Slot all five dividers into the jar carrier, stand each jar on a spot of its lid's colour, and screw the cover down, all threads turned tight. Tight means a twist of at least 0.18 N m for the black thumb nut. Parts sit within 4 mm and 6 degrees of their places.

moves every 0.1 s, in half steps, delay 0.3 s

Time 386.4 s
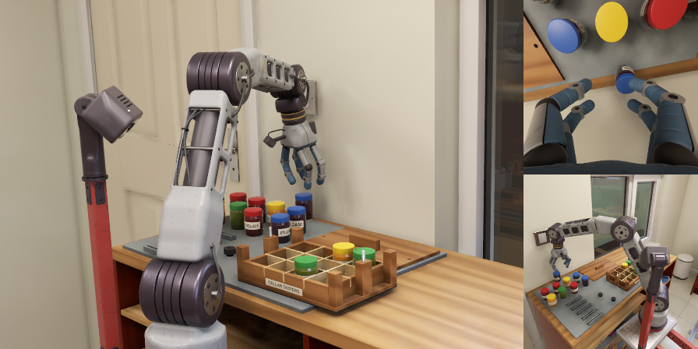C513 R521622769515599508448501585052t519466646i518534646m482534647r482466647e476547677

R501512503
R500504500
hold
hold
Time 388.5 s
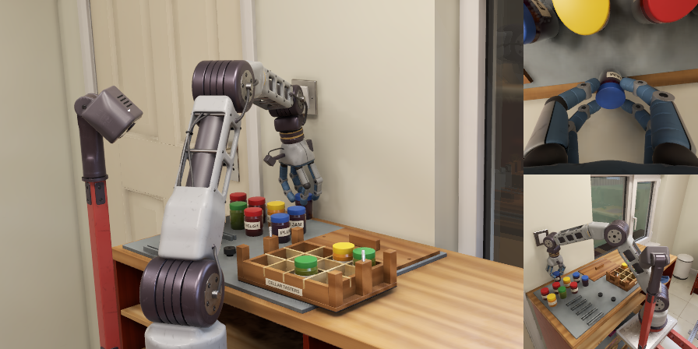C513 R519634776514599510442500581028t519477647i518521647m482523646r482477646e477551683

Rm500480493
Rt499512495i500481493
hold
R500498500
R500482500
R501462498
R500436487500502500500
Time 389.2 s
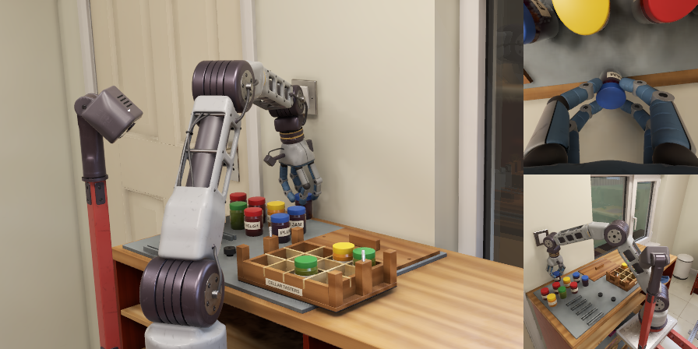C513 R519634776514599510442500581023t519481646i518520646m482521646r482480646e477551683

R501418471500508500500
R501422444500516500500
R504444417500524500500
R503466400500528500500
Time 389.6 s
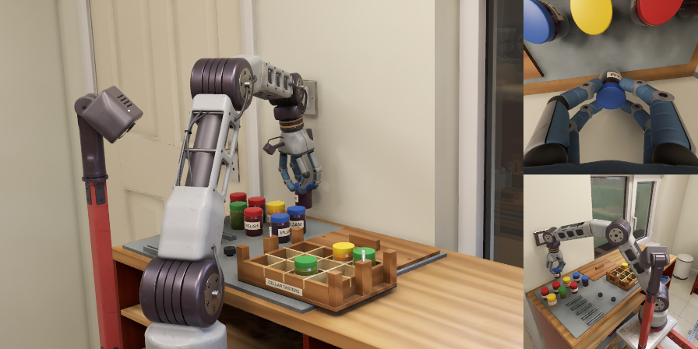C513 R519625774514599510443500582023t519481646i518520646m482521646r482480646e477550681

R502480396500530500500
R503488394497530501500
R503492392497530501500
R503494392498532499500
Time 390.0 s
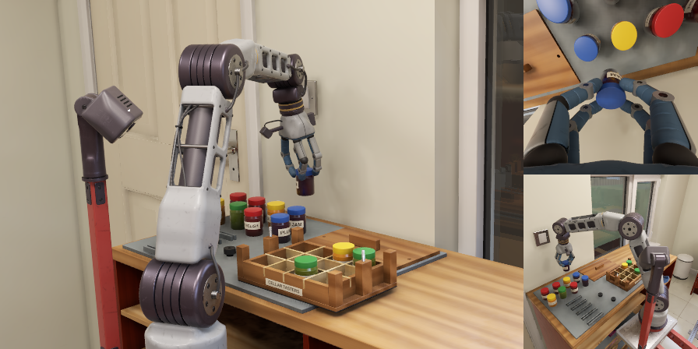C513 R520614756516598508458499591023t519481646i518520646m482521646r482480646e473542666

R503494394500532500500
R503494394499530502500
R503494392497530501500
R503494392498532499500
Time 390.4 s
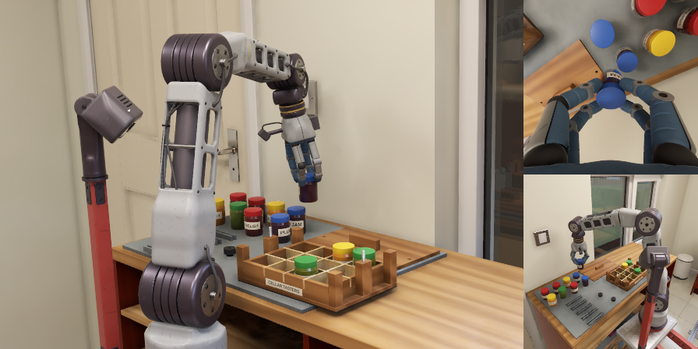C513 R521612732517598504480500598023t519481646i518520646m482521646r482480646e467535649

R503494392498532499500
R503494394499530502500
R503496394499530502500
R503496394498532499500
